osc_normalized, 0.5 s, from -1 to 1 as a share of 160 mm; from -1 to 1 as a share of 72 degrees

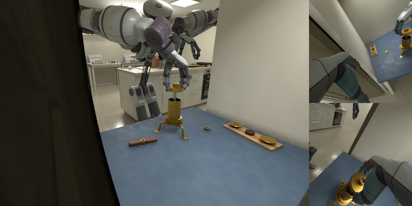R 632 -455 242, -1 1 -100, 26 97 0, 67, tips 21 15 153, 33 103 155, 9 102 155. L 416 -27 361, 0 0 -100, -100 0 0, 119, tips 21 13 152, 30 -130 154, 6 -130 154. Base. Camera 1041 -1027 398, -65 68 -33, 72 69 1

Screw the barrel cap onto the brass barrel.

[-0.002, 0.001, -0.226, 0.000, 0.000, 0.000, 0.12, 0.000, 0.000, 0.000, 0.000, 0.000, 0.000, 0.000, 0.000, 0.000, 0.000, 0.000, 0.000, 0.000, 0.000, 0.000, -1.00, 0.000, 0.000, 0.000, 0.000, 0.000, 0.000, 0.000, 0.000, 0.000, 0.000, 0.000, 0.000]
